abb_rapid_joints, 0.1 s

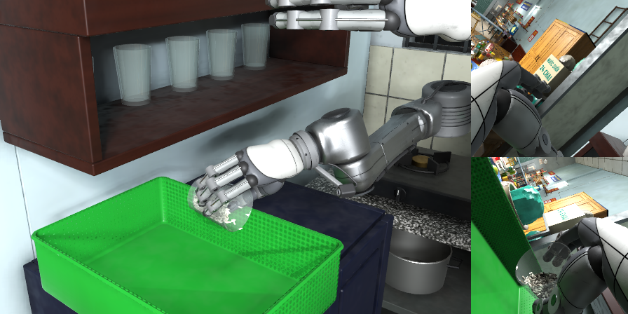R joints 91 0 -79 69 19 -30 38, 654 410 161, 65 33 -69, 2 90 44, 56, tips 12 13 134, 26 84 135, 7 87 135, -11 85 131. L joints 126 8 73 129 -53 -88 -3, 442 524 504, 99 -2 -14, -4 -99 -13, 104, tips 9 10 133, 25 -112 135, 7 -113 135, -11 -113 131. Torso joints 765. Camera 202 975 539, 56 -74 -38, -80 -60 0
T_ROB_R: MoveAbsJ [91.2,-0.3,-79.0,68.5,18.7,-30.3,38.4], vmax, fine, tool0;
T_ROB_R: g_MoveTo 56.3;
T_ROB_R: Set_thumb [12.5,13.3,133.8];
T_ROB_R: Set_index [25.5,84.5,135.4];
T_ROB_R: Set_middle [7.0,87.0,135.2];
T_ROB_R: Set_ring [-11.2,84.7,131.5];
T_ROB_L: MoveAbsJ [126.0,8.1,73.3,128.6,-52.6,-87.6,-2.7], vmax, fine, tool0;
T_ROB_L: g_MoveTo 103.7;
T_ROB_L: Set_thumb [8.8,9.9,133.1];
T_ROB_L: Set_index [24.9,-112.5,134.8];
T_ROB_L: Set_middle [6.5,-112.5,135.3];
T_ROB_L: Set_ring [-11.4,-113.2,131.3];
Set_torso [765.4];

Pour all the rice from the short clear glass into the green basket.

T_ROB_R: MoveAbsJ [89.7,0.0,-78.8,69.2,12.9,-29.0,37.0], vmax, fine, tool0;
T_ROB_R: g_MoveTo 41.2;
T_ROB_R: Set_thumb [15.5,44.3,127.9];
T_ROB_R: Set_index [23.6,66.3,132.1];
T_ROB_R: Set_middle [6.4,78.9,133.8];
T_ROB_R: Set_ring [-11.2,79.8,130.4];
